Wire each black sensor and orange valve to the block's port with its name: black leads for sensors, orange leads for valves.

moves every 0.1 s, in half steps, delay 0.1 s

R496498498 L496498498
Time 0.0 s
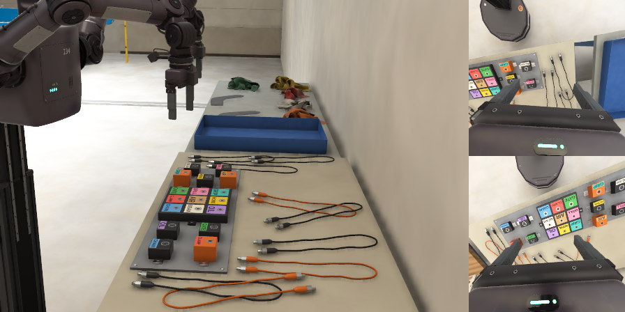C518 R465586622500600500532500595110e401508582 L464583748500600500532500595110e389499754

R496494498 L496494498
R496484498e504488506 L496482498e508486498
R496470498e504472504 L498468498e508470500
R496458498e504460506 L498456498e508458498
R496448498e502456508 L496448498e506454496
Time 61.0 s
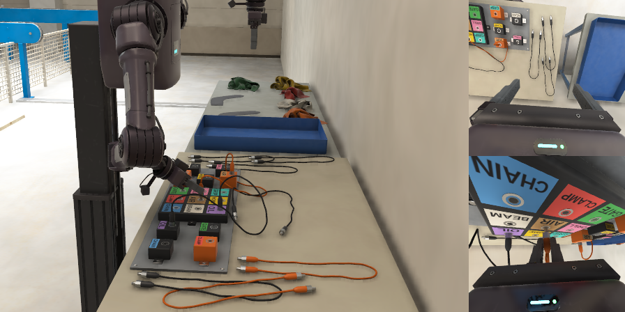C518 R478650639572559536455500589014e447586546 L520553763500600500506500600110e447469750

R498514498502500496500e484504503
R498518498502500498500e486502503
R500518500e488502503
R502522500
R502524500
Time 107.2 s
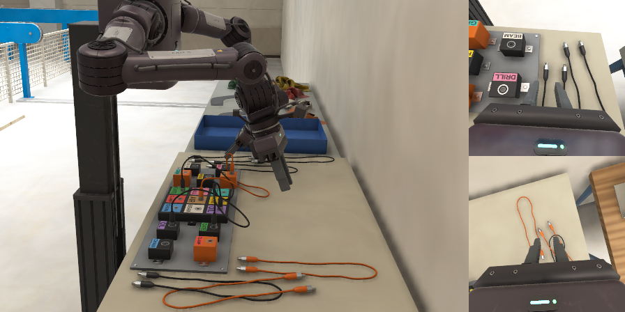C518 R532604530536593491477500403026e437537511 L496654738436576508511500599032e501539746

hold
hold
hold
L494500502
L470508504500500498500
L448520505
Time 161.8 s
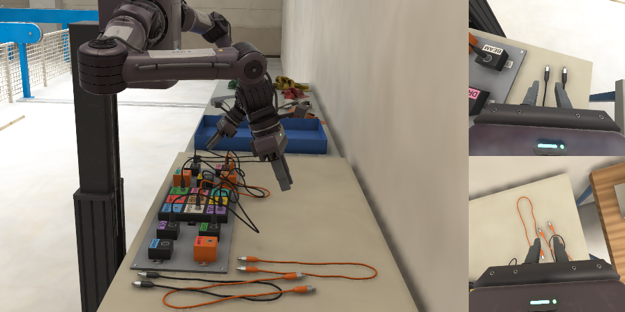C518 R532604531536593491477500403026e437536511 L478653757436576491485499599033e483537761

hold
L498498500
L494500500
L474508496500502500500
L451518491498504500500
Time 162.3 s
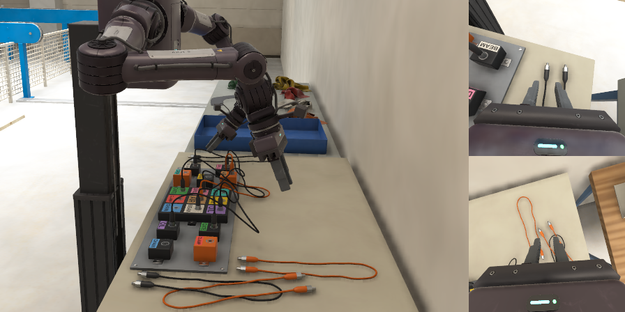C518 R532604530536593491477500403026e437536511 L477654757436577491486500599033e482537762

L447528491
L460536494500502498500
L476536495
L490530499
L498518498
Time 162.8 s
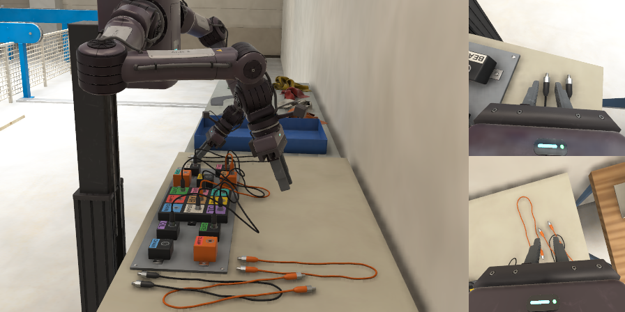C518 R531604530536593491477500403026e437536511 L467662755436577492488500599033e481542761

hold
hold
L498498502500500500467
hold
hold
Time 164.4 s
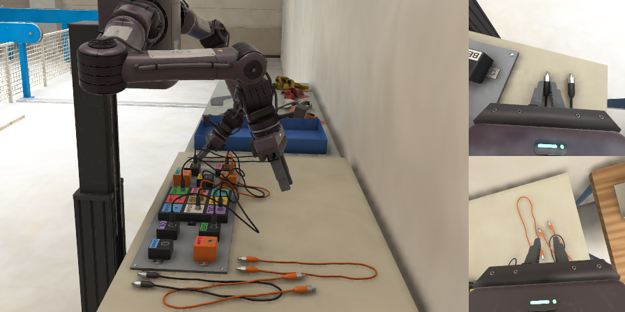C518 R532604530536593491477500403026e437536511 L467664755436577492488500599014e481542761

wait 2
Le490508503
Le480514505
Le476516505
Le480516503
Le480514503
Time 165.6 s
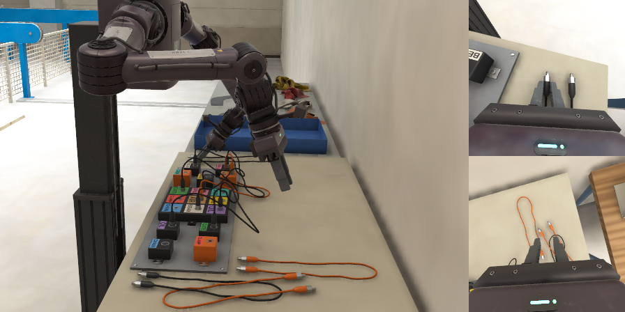C518 R532604530536593491477500403026e437536511 L467664755436577492488500599014e471550762

Le482518497
Le482516497
L496494498
L500470496
L502440492498500498500
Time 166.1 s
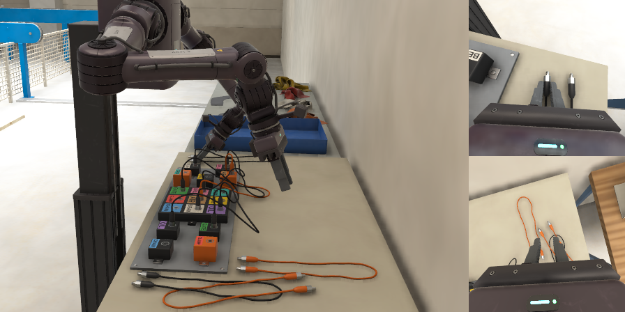C518 R532604530536593491477500403026e437536511 L467661755436577492488500599014e467550763

L505416476492506495500
L505406458481514489500
L507420449465522478500
L509440445450528471500
L509456445444530465500
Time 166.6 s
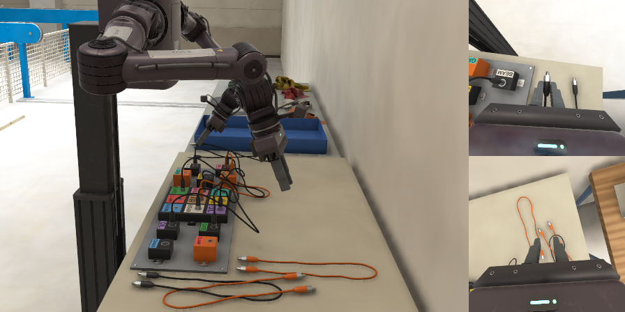C518 R532604530536593491477500403026e437536511 L469642746445582485503520598014e458529771

L509464449441526460500
L509470451441520456500
L509474449443512451500
L511478447447504447500
L511480447448496445500
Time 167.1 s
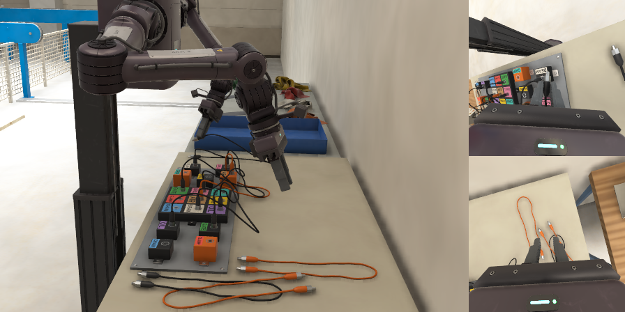C518 R532604530536593491477500403026e437536510 L472633731473582449537558573014e449509771

L511484447454484441500e472476496
L511486447464472440500
L511488447477462445500
L509490449485456451500
L509494451495452456500
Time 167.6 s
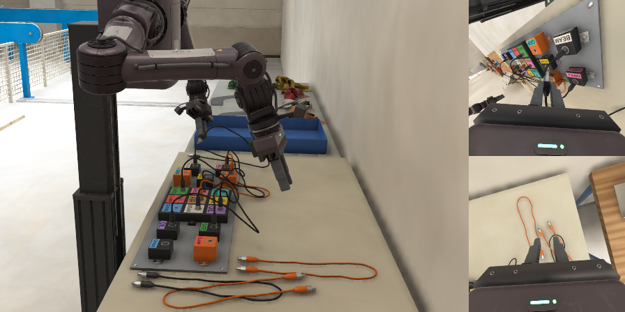C518 R531604530536593491477500403026e437536510 L475629716526562426553555564014e445509770

L509498451508448463500
L511500451516442471500
L511504449525438478500e542642493
L505506458529444486500e525650480
L498508472524458495500e502620476
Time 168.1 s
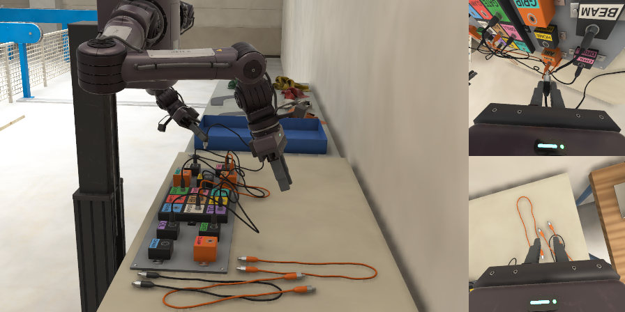C518 R532604530536593491477500403026e437536510 L479628702575555464523530593014e452537770

L497508480518472499500e493586476
L499508482514478501500e473562480
L499508482512480501500e447548481
L499508482514480501500e429544478
L501510480516480503500e414548467
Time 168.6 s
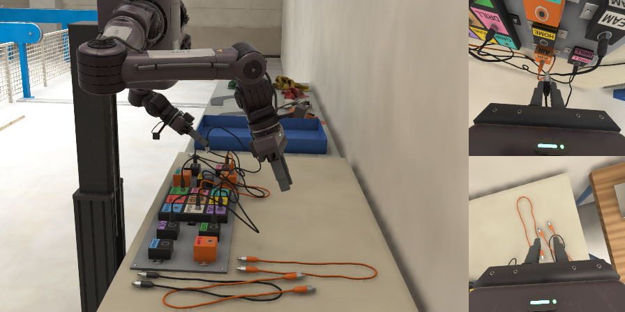C518 R531604530536593491477500403026e437536510 L480630697580559487503518598014e442555764

L506522472520474505500e392566441
L508534463524470506500e374582404
L504542470520474507500e394566400
L503548480e438536432
L503544490e470514466
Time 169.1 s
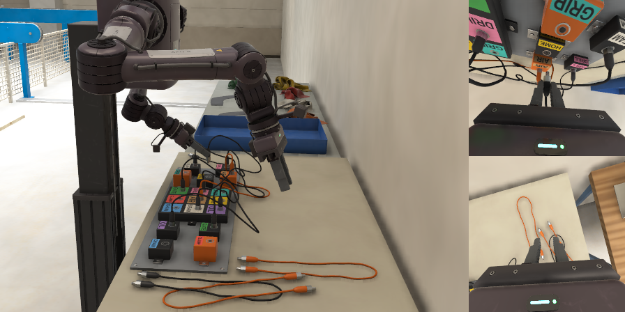C518 R531604530536593492477500403026e437536510 L481639689577562516480499598014e415571743

L500532500e485504485
L498518504e489500491
L498512502500500500500e489500491
L498508500e492500493
Le496500496
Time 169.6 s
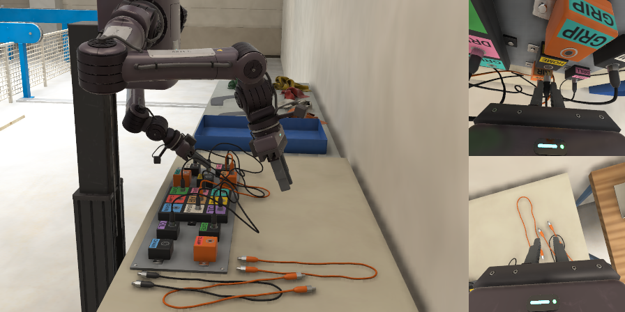C518 R531604530536593491477500403026e437536510 L482646688577562516480499598014e412571740

hold
hold
hold
hold
hold
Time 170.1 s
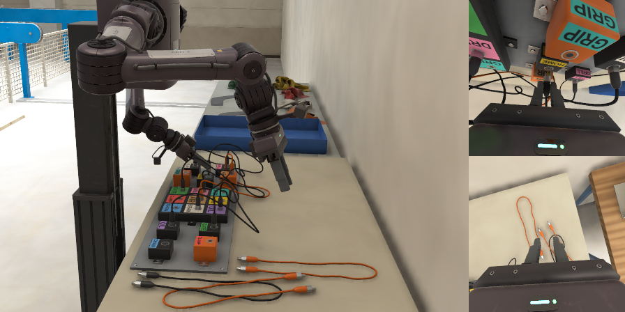C518 R531604530536593492477500403026e438536510 L482646688577562516480499598014e412571740

L498500502
hold
hold
L498506504
L496512506500500498500e490498495
L496512506e483498489
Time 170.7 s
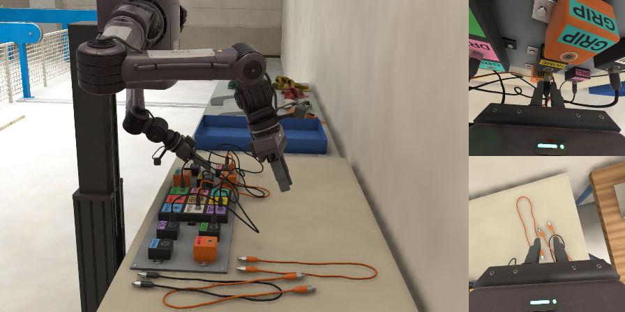C518 R531604530536593491477500403026e438536510 L482648689577562516480499598014e411571740

L496510502502500496500e485500487
L498512502502500494500e491504487
L498516502
L498518504500500498500
L500520504
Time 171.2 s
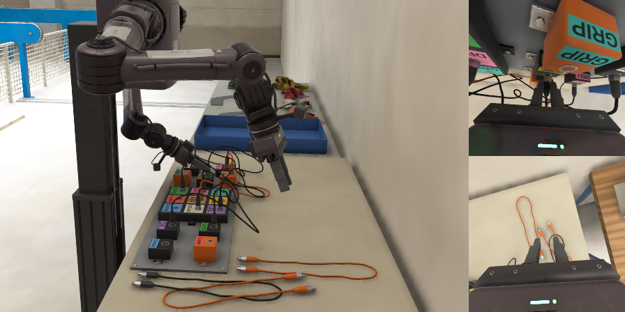C518 R531604530536593492477500403026e438536510 L481651689580558517480499598014e409572737

L502522504
L500522504
L500524504
L500520504
L498510504499500512500
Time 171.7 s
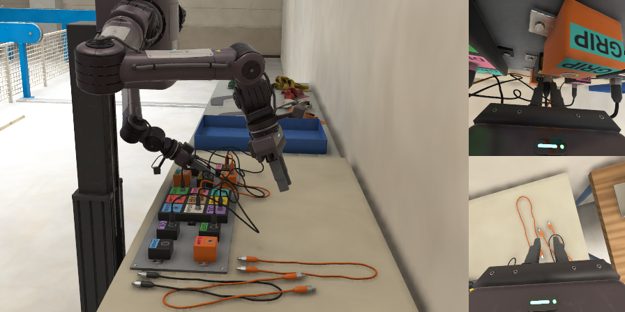C518 R531604530536593492477500403026e438536510 L482651689581556517480499598014e409572736

L496500504499500516500
L498498504499502512500
hold
L496498502
hold
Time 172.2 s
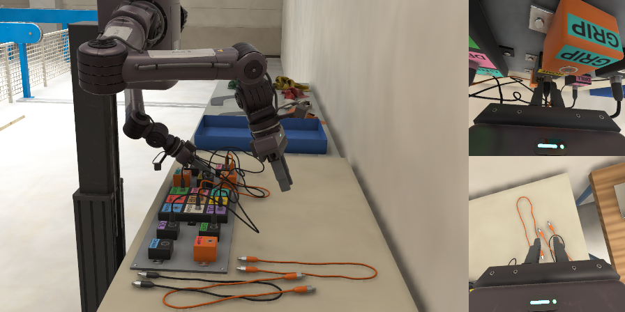C518 R531604530536593491477500403026e438536510 L482651689577562516481499598014e409571738

hold
hold
L496498502500498502515
hold
L496498502500500500500
hold
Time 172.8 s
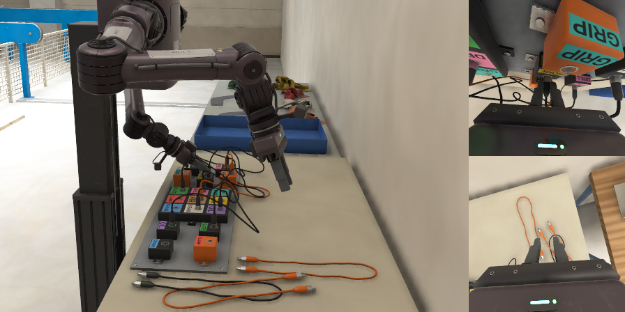C518 R531604530536593492477500403026e437536510 L482651689577562516480499598016e409571738

hold
hold
hold
hold
hold
L476476497
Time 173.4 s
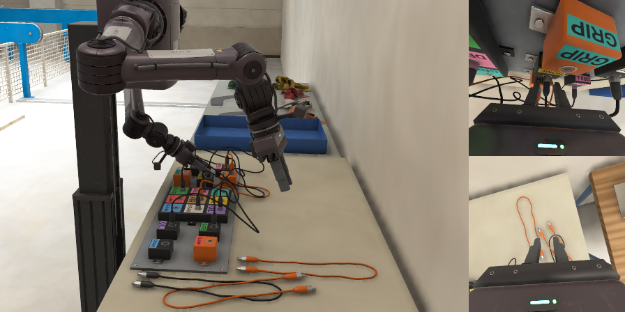C518 R531604530536593492477500403026e438536510 L482651689577562516480499598029e409571738

L452454499e468468506
L447442523e465444524
L455440557502500502504
L474458592509500517500
L491480613516502537500
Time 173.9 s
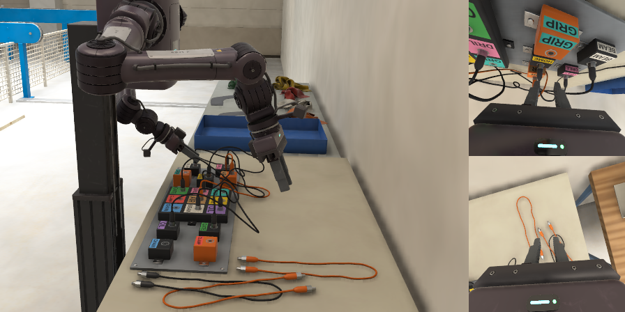C518 R531604530536593492477500403026e438536510 L471638696575564517481497598029e406556749

L503494610521504555500
L506500594522506561500e603444576
L502502570517506551500e616454561
L501502548512506539500
L500504540508504534500
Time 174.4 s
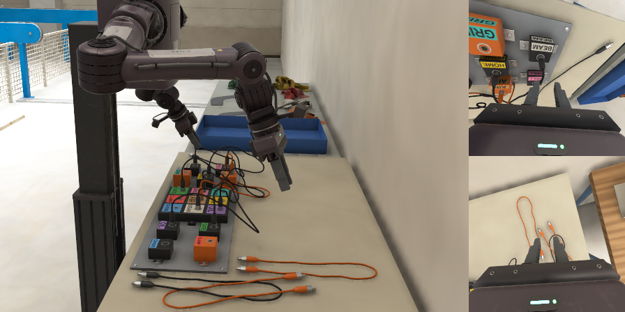C518 R532604530536593491477500403026e438536510 L472637720540588527493474596033e433539768

L498504534508502528500
L496500526507502518500
L495500512
hold
hold
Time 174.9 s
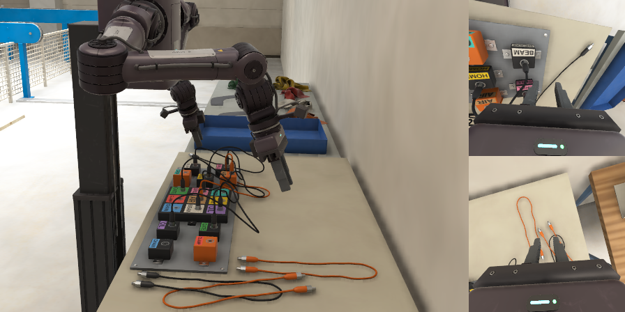C518 R532604530536593491477500403026e437536510 L472637727526592531500468595033e454525771

hold
hold
hold
L500500496
hold
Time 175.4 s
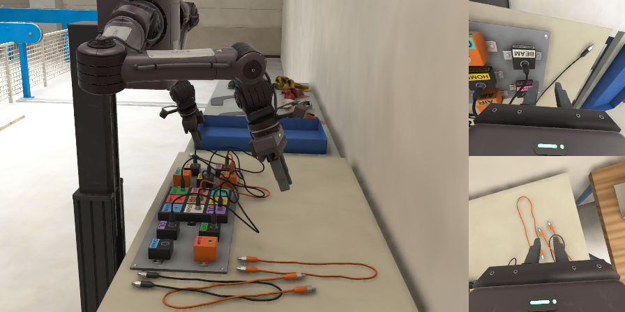C518 R531604530536593491477500403026e437536510 L472637726526592530500469595033e453526771

hold
hold
hold
hold
hold
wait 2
